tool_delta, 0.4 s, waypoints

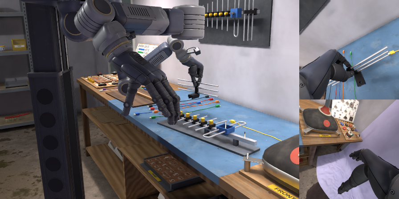R -7 188 619, 0 100 0, 91 0 -42, 96, tips 15 -12 123, 21 106 124, 4 106 125, -13 107 122, -28 104 102. L 216 283 1409, 4 100 3, -76 5 -64, 0, tips 15 -37 125, 16 -57 126, 7 -45 64, -10 -42 57, -22 -42 52. Base. Camera 452, -1 24 97, 100 4 0

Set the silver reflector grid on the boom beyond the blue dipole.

R500500500 L625540499499504553500t501491498i501508497m500500500r500500500l501501501 B500500500
